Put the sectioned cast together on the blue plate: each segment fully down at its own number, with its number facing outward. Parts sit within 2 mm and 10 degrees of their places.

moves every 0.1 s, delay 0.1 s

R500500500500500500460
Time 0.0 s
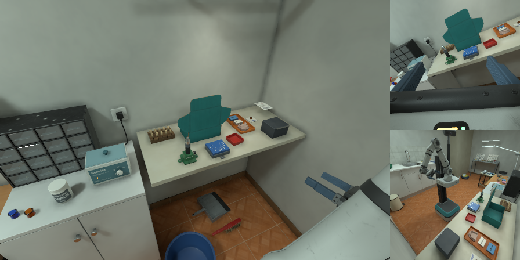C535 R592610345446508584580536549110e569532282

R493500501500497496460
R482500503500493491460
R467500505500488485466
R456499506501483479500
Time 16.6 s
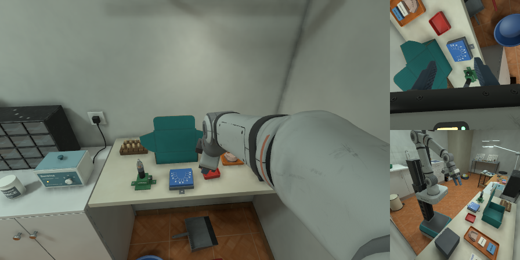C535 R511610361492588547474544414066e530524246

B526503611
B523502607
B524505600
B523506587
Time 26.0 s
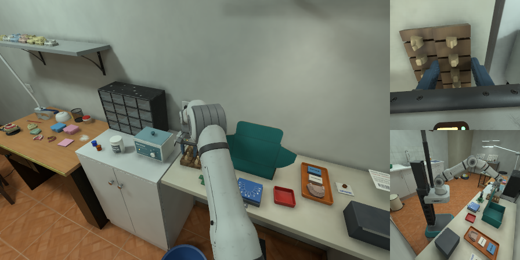C535 R492669434501600500406501535055e509567353

R489500482499515500500
R490500486499510500500
R494500493499505500500
hold
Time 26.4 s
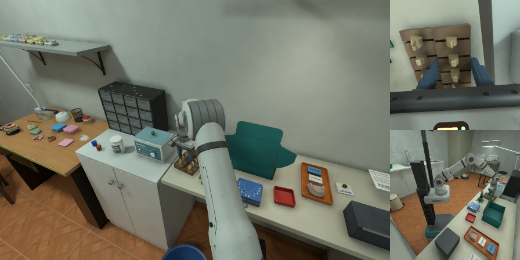C535 R488669426501600500416501555055e507563350

hold
R500500500500500500510
R500500500500500500508
hold
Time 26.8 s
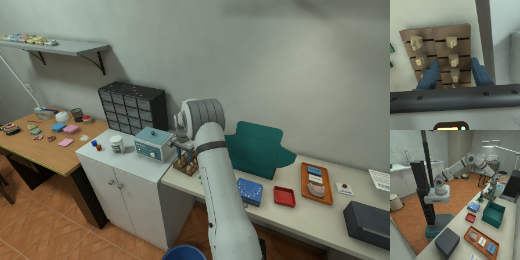C535 R487669426501600500417501556055e507562349

hold
R500499500
R500496500
R500492499
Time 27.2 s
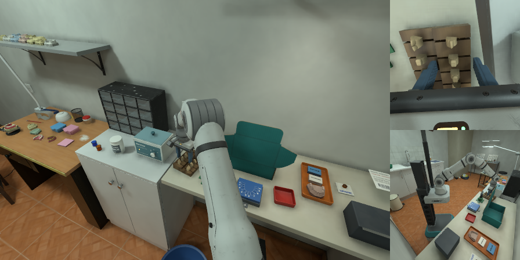C535 R487669426501600499417501556063e507562349

R499491498
R498493496
R498496497
hold
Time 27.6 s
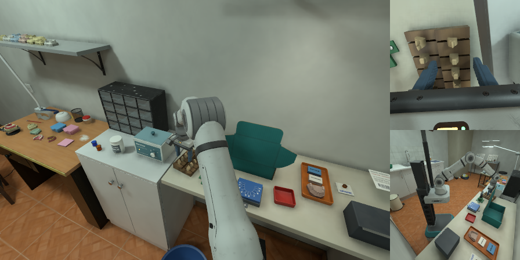C535 R487666425501600499417501556063e507561348

hold
hold
R498501496500500500495
R496503493
R496503494
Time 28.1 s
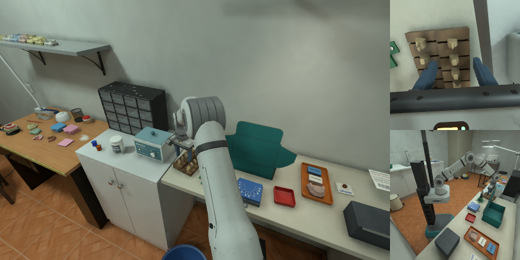C535 R486666424501600499417501556063e506560347

R498503497
R500502499500500500495
hold
R500499500500500500495
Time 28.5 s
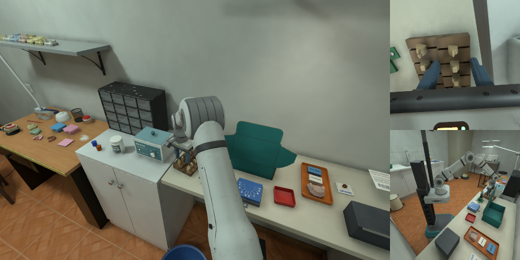C535 R485667423501600500417501556053e506560347

hold
R500500500500500500495
hold
R501500500500500500495
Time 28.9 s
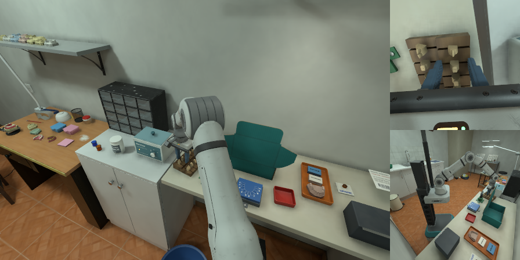C535 R485667423501600500417501556043e506560347

hold
R500499500500500500495
hold
R500500500500500500495
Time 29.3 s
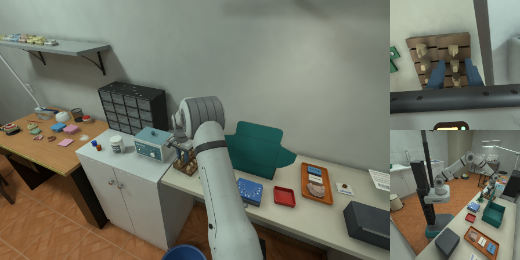C535 R485667423501600499417501556033e506560347

hold
R500500499500500500495
hold
R500499500500500500495
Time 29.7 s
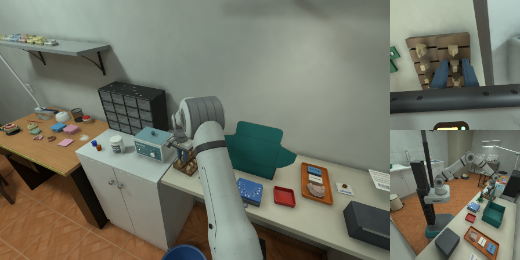C535 R485667423501600499417501556023e506560347

hold
R500500500500500500495
hold
R500500500500500500496
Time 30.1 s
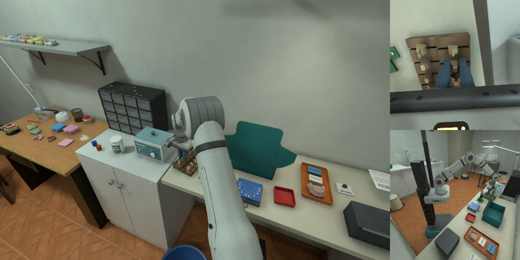C535 R485667423501600499417501556015e506560347

hold
R500497500500500500496
R500489499500500500505
R500477499
R500465500
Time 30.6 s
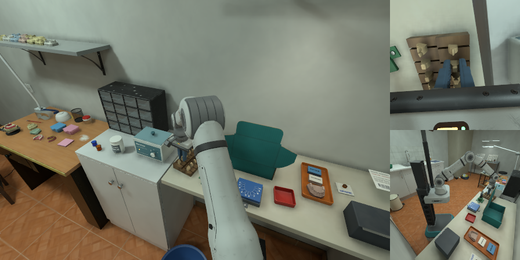C535 R485665423501600499417501556014e506559346

R504454498
R513446493
R525446487499498500500
R537453480499497500500
